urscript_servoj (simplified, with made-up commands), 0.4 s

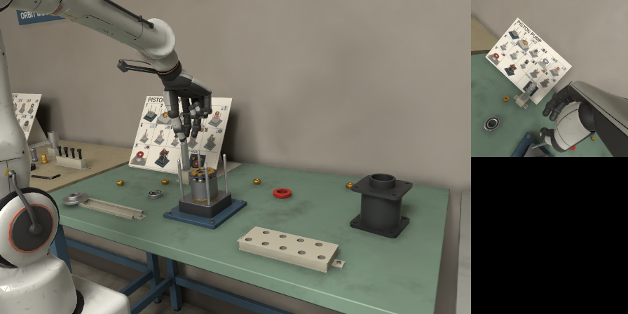R joints -5 -3 111 -7 39 -15, 619 74 208, 3 -1 -100, 99 14 3, 26, tips 21 43 176, 34 90 178, 9 91 178, -14 57 94, -30 55 85. Torso joints 406. Base. Camera -209 -585 432, 82 49 -28, 50 -86 -5
servoj([-0.0832, -0.0545, 1.9300, -0.1289, 0.6856, -0.2658])
rq_move(206)
set_thumb([0.021, 0.043, 0.176])
set_index([0.034, 0.090, 0.178])
set_middle([0.009, 0.091, 0.178])
set_ring([-0.014, 0.057, 0.094])
set_little([-0.030, 0.055, 0.085])
set_torso([0.406])
set_base([0.000, 0.000, 0.0000])

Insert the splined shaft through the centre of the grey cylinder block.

servoj([-0.1616, 0.1801, 1.6199, -0.0939, 0.7988, -0.3839])
set_little([-0.030, 0.055, 0.084])
set_base([0.000, 0.000, 0.0001])
